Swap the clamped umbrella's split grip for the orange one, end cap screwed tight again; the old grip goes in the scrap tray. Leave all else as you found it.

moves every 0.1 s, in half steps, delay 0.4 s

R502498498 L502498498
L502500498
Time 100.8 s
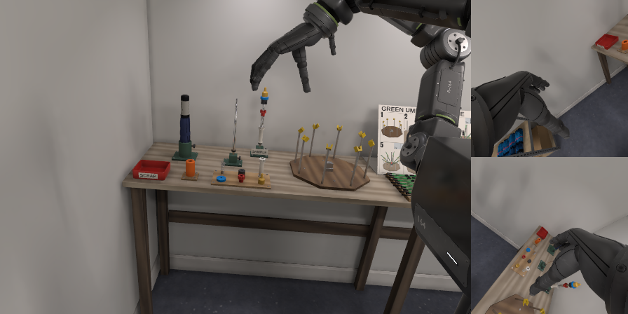C523 R559516497500600500400500506080t513490603i518589604m503590605r489590602l476588586e642510475 L520527403500600500600500494080t513510603i518411604m503410605r489410602l476412586e586500340

hold
Re504496504 Le500492498
R504500496
Re512488505 Le502478496
Re512484505 Le502474496
R502498498e515478507 Le502466494
Re515478509 Le500466494
Re515476509 Le500462494
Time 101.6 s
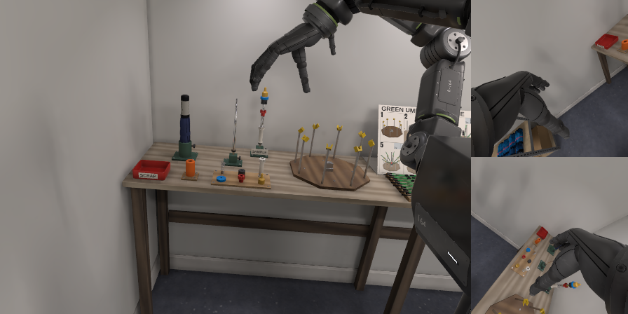C523 R559516497500600500400500506080t513490603i518589604m503590605r489590602l476588586e642509475 L520528403500600500600500494080t513510603i518411604m503410605r489410602l476412586e586499340

R502500498e517474509 Le500460496
Re517472509 Le500456496
Re519470511 Le500452498
Re517466511 Le500450498
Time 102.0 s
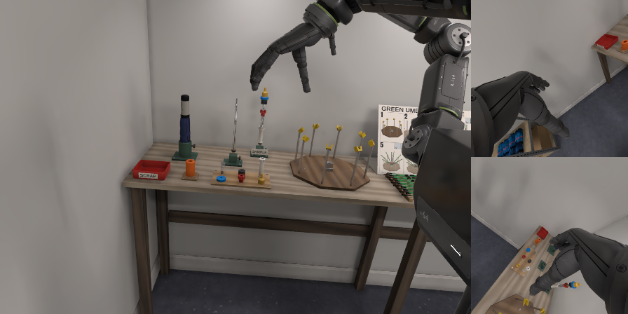C523 R559516497500600500400500506080t513490603i518589604m503590605r489590602l476588586e645506476 L520527403500600500600500494080t513510603i518411604m503410605r489410602l476412586e587494339

Re517464511 Le498448500
Re517464511 Le498448502
Re515464509 Le498448504
Re515464509 Le498450504
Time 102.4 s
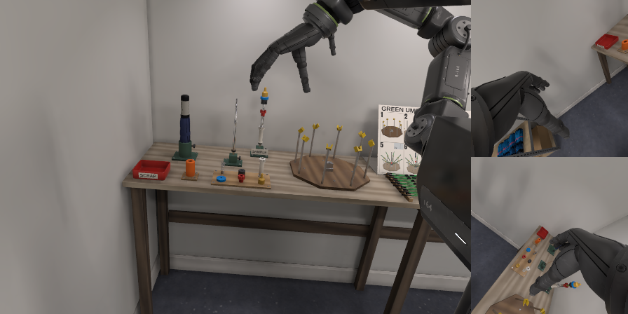C523 R559516497500600500400500506080t513490603i518589604m503590605r489590602l476588586e648501478 L520528403500600500600500494080t513510603i518411604m503410605r489410602l476412586e586487338

Re513464509 Le496450506
Re513462509 Le497450508
Re511460509 Le497450510
Re511460507 Le497450512
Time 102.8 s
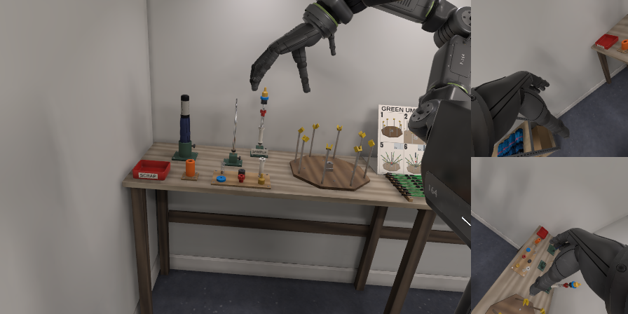C523 R559516497500600500400500506080t513490603i518589604m503590605r489590602l476588586e651495479 L520528403500600500600500494080t513510603i518411604m503410605r489410602l476412586e586478338

Re509460507 Le495450512
Re509458507 Le495450514
Re509456507 Le495450516
Re506456506 Le495450518
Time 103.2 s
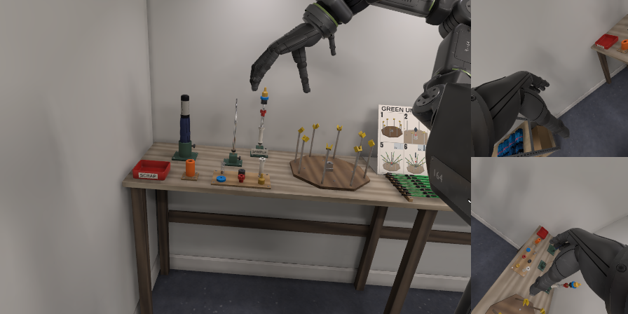C523 R559516497500600500400500506080t513490603i518589604m503590605r489590602l476588586e653489480 L520528403500600500600500494080t513510603i518411604m503410605r489410602l476412586e586470339

Re504456506 Le495452520
Re504456506 Le496454522
Re502456506 Le496454524
Re502456506 Le496456524
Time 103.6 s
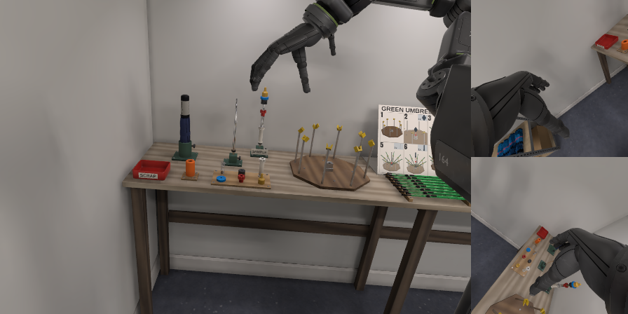C523 R559516497500600500400500506080t513490603i518589604m503590605r489590602l476588586e654482482 L520528403500600500600500494080t513510603i518411604m503410605r489410602l476412586e585461341

Re500460506 Le498462522
R502496498e500468504 Le497470518
Re498474504 Le499476516
Re498478504 Le499480514
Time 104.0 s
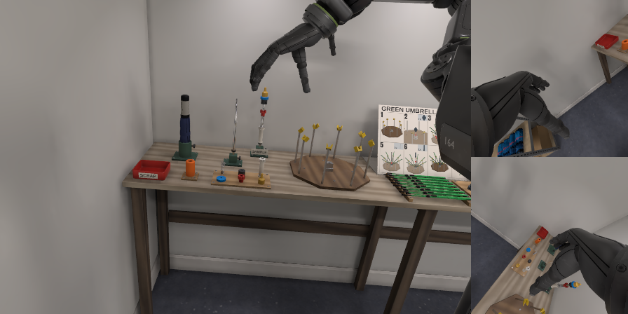C523 R559516497500600500400500506080t513490603i518589604m503590605r489590602l476588586e655475482 L520528403500600500600500494080t513510603i518411604m503410605r489410602l476412586e584453344

hold
Re500486502 Le499488508
R504496496 L504496498
hold
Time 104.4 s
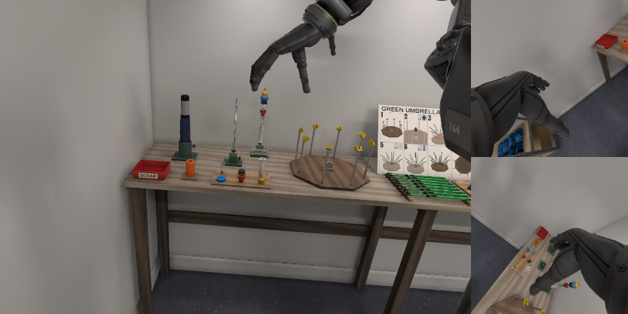C523 R559516497500600500400500506080t513490603i518589604m503590605r489590602l476588586e655468483 L520528403500600500600500494080t513510603i518411604m503410605r489410602l476412586e584447348

hold
hold
L502498496
hold
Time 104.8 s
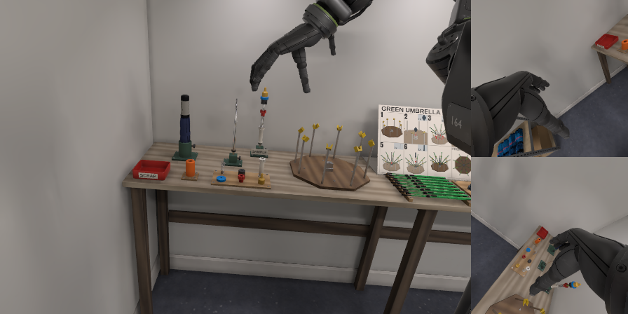C523 R559516497500600500400500506080t513490603i518589604m503590605r489590602l476588586e655466483 L520528403500600500600500494080t513510603i518411604m503410605r489410602l476412586e584445349

R502498498
hold
L502496498
Re498494504 L502492498e498492502
R502500498e498486504 L502484498e500484504
Re496476504 L502474498e500474504
Re496470504 L504466498e500468502
Re494464506 L504458498e498460502
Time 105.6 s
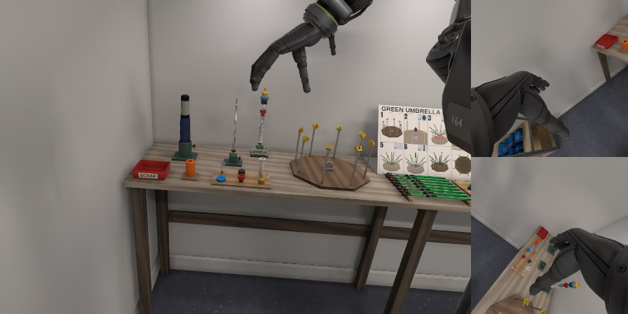C523 R559516497500600500400500506080t513490603i518589604m503590605r489590602l476588586e655466483 L520527403500600500600500494080t513510603i518411604m503410605r489410602l476412586e584445349

Re492458507 L504454498e498456502
Re491454509 L502450498e498452502
Re491450509 L502448498e498450502
Re489448509 L502446496e498448502
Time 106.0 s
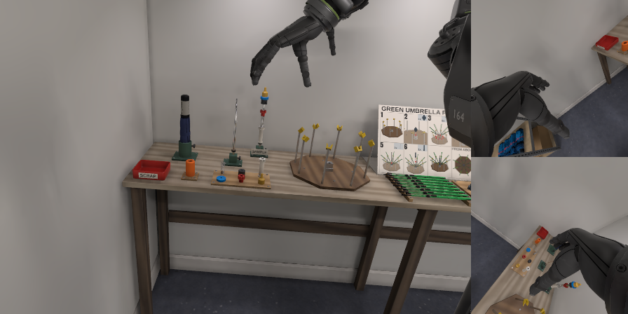C523 R559516497500600500400500506080t513490603i518589604m503590605r489590602l476588586e655462484 L520524403500600500600500494080t513510603i518411604m503410605r489410602l476412586e584442349

Re487448509 L502448496e500448502
Re487452509 L502452496e500452502
Re487458509 L504456498e500458502
R502496496e486464507 L504462498e498464502
